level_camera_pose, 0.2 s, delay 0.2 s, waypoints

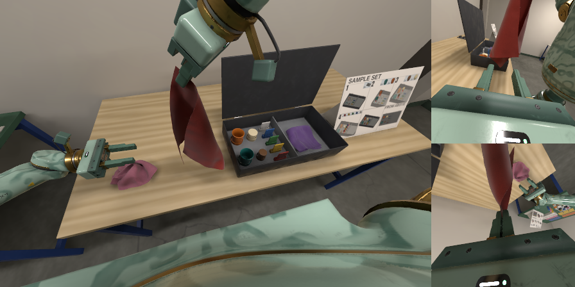R -60 153 260, -54 80 27, -44 0 -90, 2. L -262 383 229, 97 7 21, 21 0 -98, 40. Base. Head -14 55. Camera 606, 0 82 57, 100 0 0
R485538315446580527456500410002 L434596307597507521521500402040 B500500500 E500500

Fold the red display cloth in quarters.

R485538315452580536440500420000 L435594308597511521522500402040 E501500
